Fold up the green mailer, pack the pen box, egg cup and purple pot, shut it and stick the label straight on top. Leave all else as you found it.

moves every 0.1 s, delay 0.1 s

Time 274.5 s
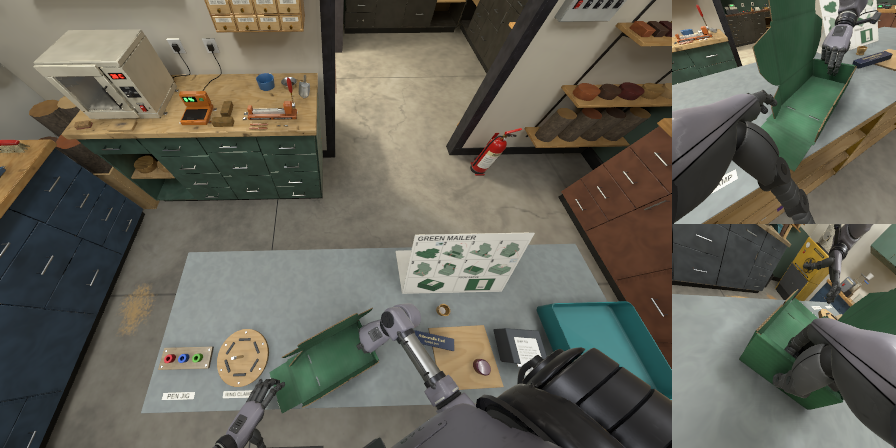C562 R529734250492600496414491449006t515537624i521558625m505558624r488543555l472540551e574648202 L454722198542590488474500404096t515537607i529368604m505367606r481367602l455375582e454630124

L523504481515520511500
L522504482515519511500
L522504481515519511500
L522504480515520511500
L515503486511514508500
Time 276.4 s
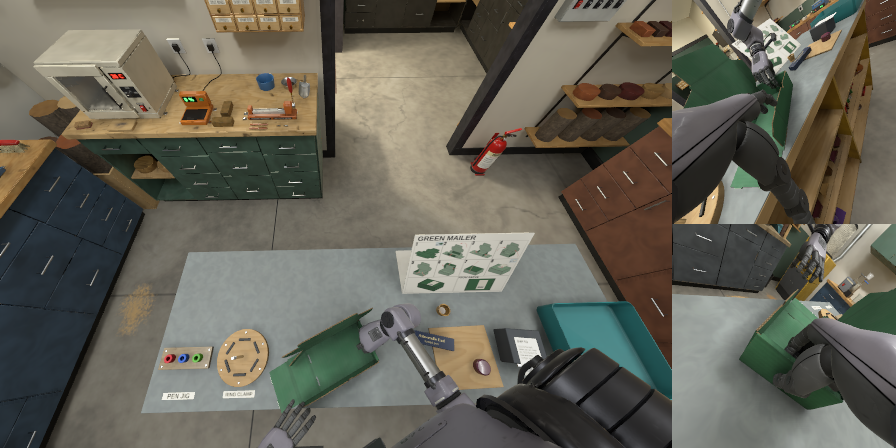C562 R529734250492600496414491449006t515537624i521559624m505558624r488543555l472540551e574648202 L466725187518598507434518427096t516537607i529368604m505367606r481367602l455375582e465624118

Rt501507498 Lt564426499i501492495m500490501r500496500l500501501
Lt548397474i501491494m500483497r499491497
Lt498395458m500486496r499492497l500502502
Lt477433469i500497498r500497499l501502503
Lm500500501r500499500
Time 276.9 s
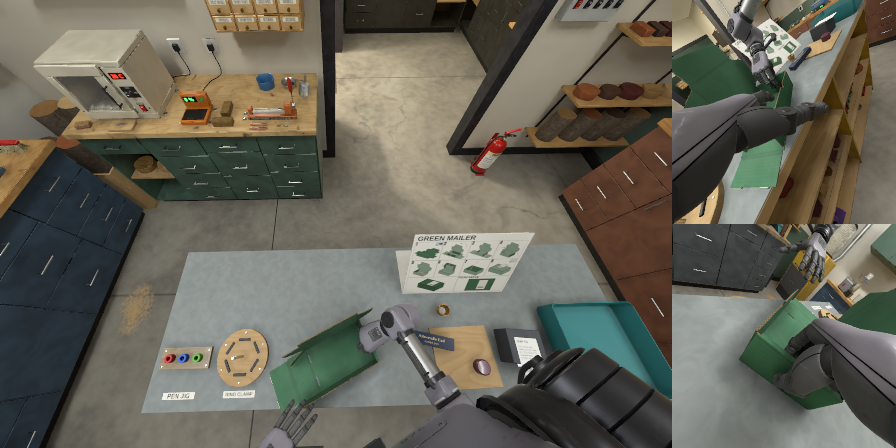C562 R529734250492600496414491449006t515537624i521559624m505558624r488543555l472540551e574648202 L466725187518598507434518427046t577413581i530358597m505347602r480357598l455377584e465624118

Lt487493499i500503503m500505505l500501501
Lt492503508i499509509m500537522r502518514l501505505
Lt490512514i498520517m500590511r506565521l508536519
Rm500499500 Lt483518516i497524518m500602465r509599488l516575504
Lt480517511i498518512m500565439r506579445l515575469
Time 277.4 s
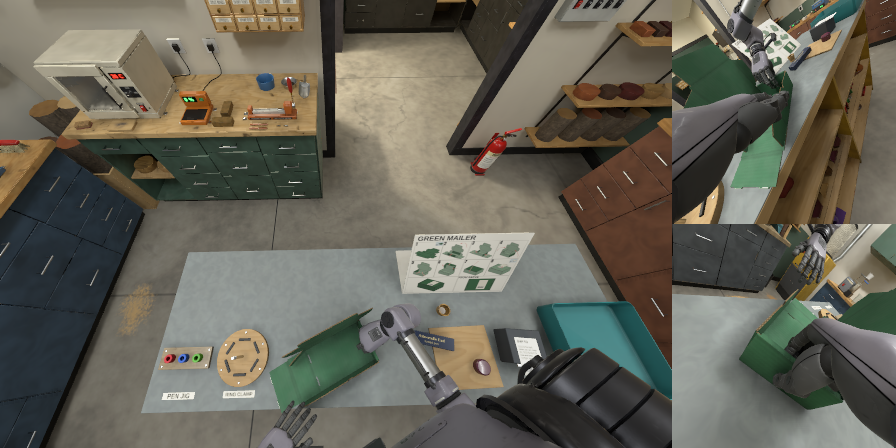C562 R529734250492600496414491449006t515537624i521559624m505558624r488543555l472540551e574648202 L466725187518598507434518427000t552407587i528372611m505419623r485404620l461403602e465624118

Lt485512507m500519453r502536445l508544454
Lt491506501i499507503
Lt497503500m500500495l500500487
Lt498501500r500499496l500499494
Lm500500499 B499493500
